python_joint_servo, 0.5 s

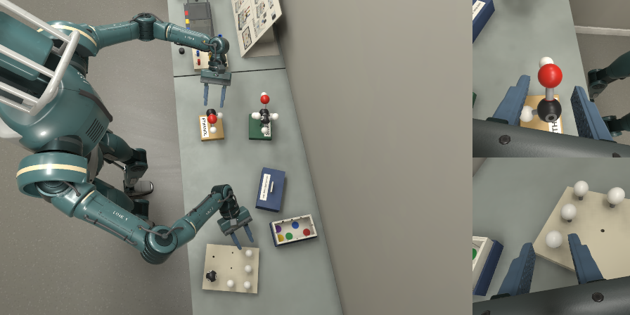R joints 75 38 -110 79 34 -87 -53, 556 -396 90, 32 -74 -59, -92 -40 0, 40. L joints 57 38 -53 79 -70 82 -73, 498 114 213, -18 -75 -64, -97 23 0, 50. Torso joints 468. Base. Camera 430 -539 1292, 11 36 -93, 99 -13 6
right.servo_j([1.307, 0.672, -1.928, 1.378, 0.588, -1.516, -0.922])
right.gripper.move(0.040)
left.servo_j([0.991, 0.661, -0.933, 1.377, -1.229, 1.435, -1.268])
left.gripper.move(0.050)
torso.move(0.468)
base.move(0.000, 0.000, 0.000)

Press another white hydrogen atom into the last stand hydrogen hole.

right.servo_j([1.236, 0.646, -1.935, 1.214, 0.558, -1.377, -0.941])
left.servo_j([0.944, 0.606, -0.968, 1.373, -1.275, 1.366, -1.279])
